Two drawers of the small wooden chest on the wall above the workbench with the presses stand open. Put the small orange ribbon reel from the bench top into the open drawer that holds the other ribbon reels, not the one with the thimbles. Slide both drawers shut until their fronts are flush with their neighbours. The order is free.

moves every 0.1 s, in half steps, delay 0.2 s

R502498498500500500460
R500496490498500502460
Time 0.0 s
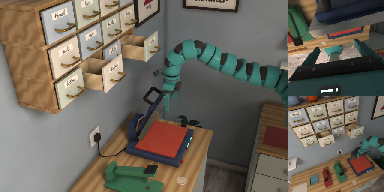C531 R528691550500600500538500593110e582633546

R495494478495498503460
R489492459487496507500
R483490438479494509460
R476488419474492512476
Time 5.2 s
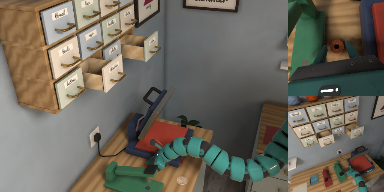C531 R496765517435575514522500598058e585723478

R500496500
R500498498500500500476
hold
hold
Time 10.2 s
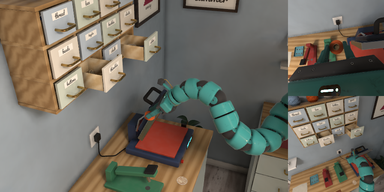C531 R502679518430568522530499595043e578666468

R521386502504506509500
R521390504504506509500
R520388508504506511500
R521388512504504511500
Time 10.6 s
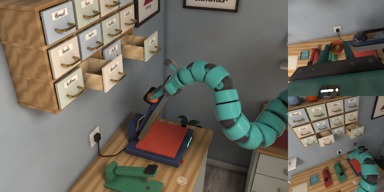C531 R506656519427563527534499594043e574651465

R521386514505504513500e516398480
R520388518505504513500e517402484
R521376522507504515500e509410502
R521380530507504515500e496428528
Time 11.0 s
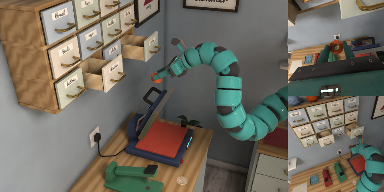C531 R510635521424557530537500593043e572637465

R512394538507502515500
R502398549507500515500
R496404556505500515500
R488418560505498513500
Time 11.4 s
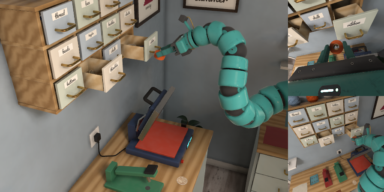C531 R513608529418546535539499592043e571618473

R484430559504498511500
R485452544504498507500
R489472525501496506500
R493484508
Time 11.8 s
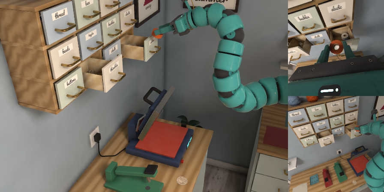C531 R511593540416540536539499592043e570614488

hold
R502496498500500502500
hold
hold
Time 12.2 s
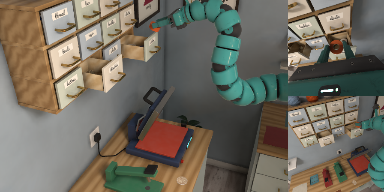C531 R509590544414537535538500593043e570613495

hold
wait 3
R503500493
hold
hold
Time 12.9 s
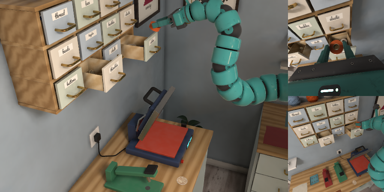C531 R509590544414537535538500593043e570613495

hold
R491498498499500496500
R476500503498500490500
R459506511495500485500
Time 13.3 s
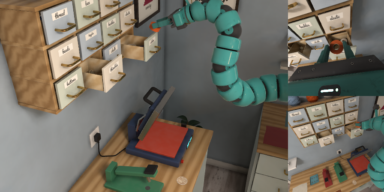C531 R509590544414537535538500593043e570614495

R447512518491500479500
R443526519488498474500
R447540520487498470500e500458613
R458550515488498472500e507458597
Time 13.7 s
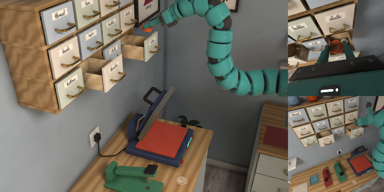C531 R497593548422552534539499592043e567608514

R470556513486498472500
R479556507487498476500
R482550502489500480500
R484550501491500479500
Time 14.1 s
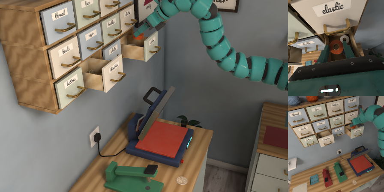C531 R490603551432568529538499592043e567602527

R486548503492500481500
R490542502493500485500
R491534498495498487500
R493528497496500489500
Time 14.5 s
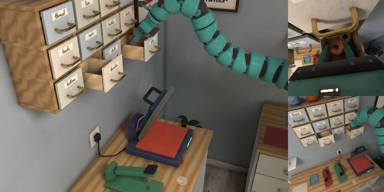C531 R486614553443578524538500592043e564599531

R496520499496500493500
R497514497e509482512
hold
hold
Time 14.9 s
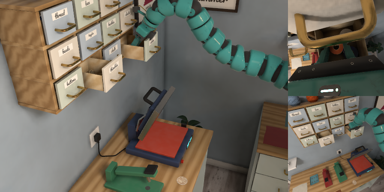C531 R484619553448583521538500593043e562598532

R503496495500500500500
hold
R501498496
hold
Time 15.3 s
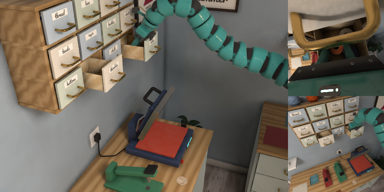C531 R485620554449583521538500592043e564596534

hold
hold
R502498498500500500510
R500498498500500500508
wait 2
R503496495
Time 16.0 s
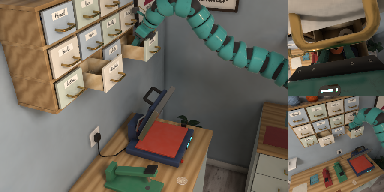C531 R484620554449583521538500592052e563595534

hold
R503492495502500502500
R505482495503500505500
R510472492504500509500
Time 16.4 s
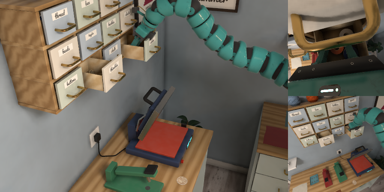C531 R484620554449583521538500592051e564595534

R514462491505500513500
R515456493505500515500
R517458492507500515500
R522454487508500519500
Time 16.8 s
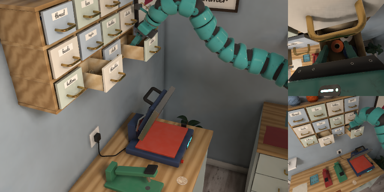C531 R486614553443579524538500592051e565597533

R532450485511500522500e532520489
R539452481511500522500e539524479
R543468482508500519500e530536467
R541478481506500519500e519544453
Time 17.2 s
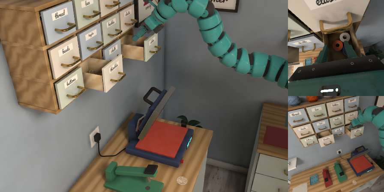C531 R490605551433569528538499592051e570600530

R539480483508500517500e498546423
R549488481508500517500e482548387
R561504479507500515500e481542367
R560528483504502509500e486534380
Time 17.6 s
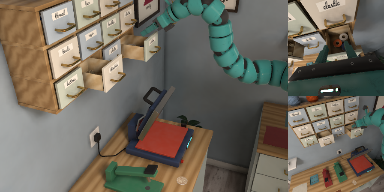C531 R500598548423556531537500593051e573611513

R541550493e482538418
R520558498e482540453
R508548500
R504530499
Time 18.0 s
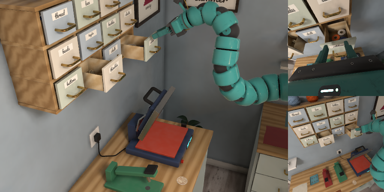C531 R510603546419549532537501593051e571616497

R502514498502502500500
hold
hold
R501498496
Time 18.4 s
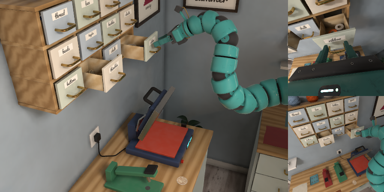C531 R511611547420550533538500593051e570621493

hold
hold
R492498500
R480498504
R470496511500500498500
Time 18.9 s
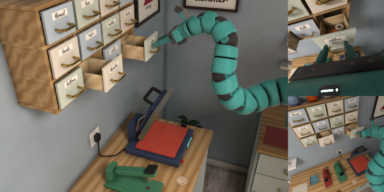C531 R511611546420550533538500592051e570622492

R464496514497500495500
R454496516496500491500
R449496519496498489500
R447496520496498489500
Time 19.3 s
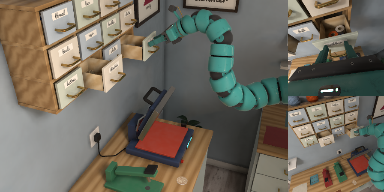C531 R505611549421552533539499592051e569622500

R447496520494498489500
R447496518493498487500e504448602
R450494517493498487500e507434591
R462496514494498491500
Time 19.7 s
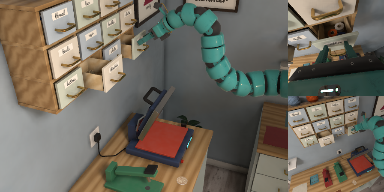C531 R493611554427561531538499592051e567617519

R473496508495498497500e500464539
R478496505
R486494503
R492496500500500502500
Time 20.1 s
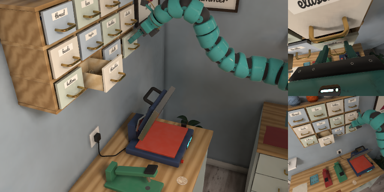C531 R483611558432568528538500592051e567604533

hold
hold
hold
Re487510495
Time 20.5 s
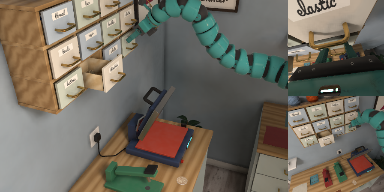C531 R482610558432567528538500592051e567604534

Re477518489
Re476518483
R495500497
hold
